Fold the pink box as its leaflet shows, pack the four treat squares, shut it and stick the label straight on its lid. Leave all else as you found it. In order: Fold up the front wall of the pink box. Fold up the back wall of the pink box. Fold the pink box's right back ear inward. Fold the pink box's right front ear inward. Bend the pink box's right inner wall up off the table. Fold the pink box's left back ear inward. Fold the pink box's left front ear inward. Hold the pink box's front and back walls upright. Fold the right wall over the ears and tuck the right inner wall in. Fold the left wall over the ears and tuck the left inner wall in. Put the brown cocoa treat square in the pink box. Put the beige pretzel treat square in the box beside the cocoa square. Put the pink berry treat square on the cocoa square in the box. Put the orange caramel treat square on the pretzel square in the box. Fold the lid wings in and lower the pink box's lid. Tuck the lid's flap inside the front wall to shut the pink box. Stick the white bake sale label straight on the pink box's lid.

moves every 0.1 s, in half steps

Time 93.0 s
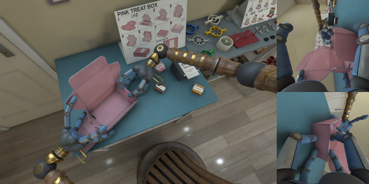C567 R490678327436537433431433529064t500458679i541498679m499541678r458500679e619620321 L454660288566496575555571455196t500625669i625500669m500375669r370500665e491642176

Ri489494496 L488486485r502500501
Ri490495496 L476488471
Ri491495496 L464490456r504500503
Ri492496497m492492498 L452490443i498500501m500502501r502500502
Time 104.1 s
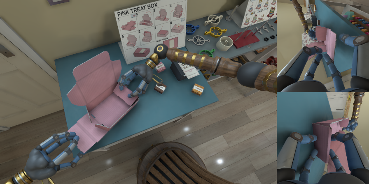C567 R490678327436539434431433527064t500458679i543500679m501542679r458500679e620620321 L433659262563534570536567435080t500583679i515500678m500484678r484500678e483641171

Rm499500500 L462494457485500512500t500488500
L476464471479500519500t500486499
L496450489476500520500t500489500
Ri498499500 L507454502481500516500t500489500
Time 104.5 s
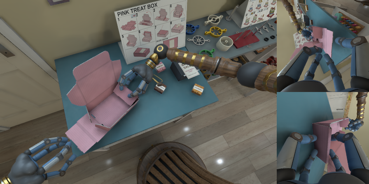C567 R490678327436539434431433527064t500458679i543500679m501542679r458500679e620620321 L428652257558552563528560425065t500567679i517500679m500483679r483500679e480639170

Rm498500500 L508468505487500511500t500489501
Ri497499500 L504484505t500488500
Lt500488500
Ri497499499m499500499 L502500499500502500500t500487500
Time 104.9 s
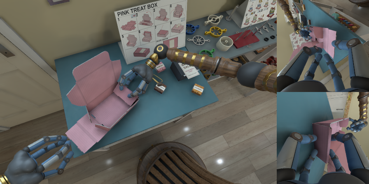C567 R490678327436539434431433527064t500458679i542500679m500542679r458500679e620620321 L428650258556556561526558423049t500552679i517500679m500483679r483500679e479639170

Rr491491502 Lt500487500
Lt500487500
Lt500487500
Rm499500500 Lt500487500
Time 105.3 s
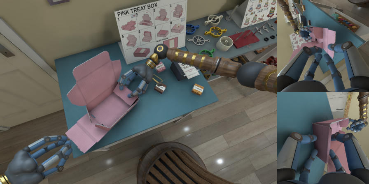C567 R490678327436539434431433527064t500458679i542500679m500542678r458500679e620620321 L429650258556556561525558423032t500535679i517500679m500483679r483500679e479639170

Lt500487500
L501498497t500487500
Rm499499500 Lt500495499i499500499m500501499r502500499
L499500498t500500499
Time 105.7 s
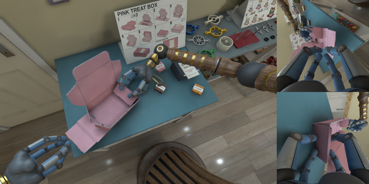C567 R490678327436539434431433527064t500458679i542500679m500542679r458500679e620620321 L429650258556556561525558423019t500522679i516500679m500484679r484500679e479639170

Lt500496500i501500500m500499500r500500499
Rr491491501 Lt500498500i499500500m500501500r501500500
Rm499499500 L502498499i499500500r501500500
Ri497499498 L508498505t500500499
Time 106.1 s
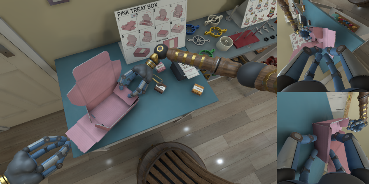C567 R490678327436539434431433527064t500458679i542500679m500542679r458500679e620620321 L429650258556556561525558423016t500521679i515500678m500485679r485500679e479639170

L517498515497500503500
L533496535492498507500
Rm499499500 L551492553487498511500
Ri497499499 L565490567486498514500
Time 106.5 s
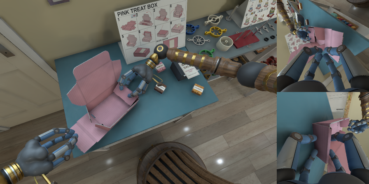C567 R490678327436539434431433527064t500458679i542500678m500542679r458500679e620620321 L437649267552564557523554419016t500520678i515500678m500485678r485500678e482640172

L572490575484498515500
L573490579482498515500
Ri497499500 L573490579484498515500
L571500578486498514500e493494526
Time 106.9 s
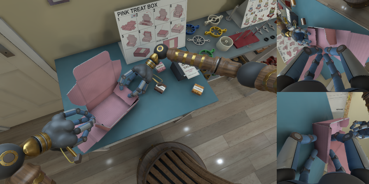C567 R490678327436539434431433527064t500458679i542500679m500542679r458500679e620620321 L452648284543576549518546413016t500520678i515500678m500485678r485500678e484640178

L570510576487498511500
L567528573490498508500
Rt500501500 L562544570494500507500
L556556566498500505500
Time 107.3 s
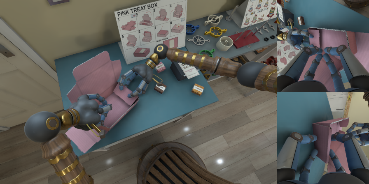C567 R490678327436539434431433527064t500458679i542500679m500542679r458500679e620620321 L466655300538582543515540410016t500520678i515500678m500485678r485500678e484639184

L554562563499500503500
L550564556
Rm500498500 L542562548
L532558537
